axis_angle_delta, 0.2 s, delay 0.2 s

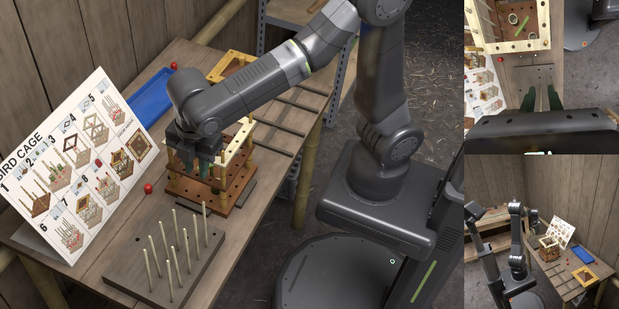R 403 317 222, 0 -1 -100, -100 0 0, 25. Base. Camera 10 929 1081, 30 -60 -75, -89 -45 0

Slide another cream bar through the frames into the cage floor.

position: -4.1 3.9 -2.4; rotation: 0.94 -0.33 0.03 0.7
base: 0.0 0.0 0.0
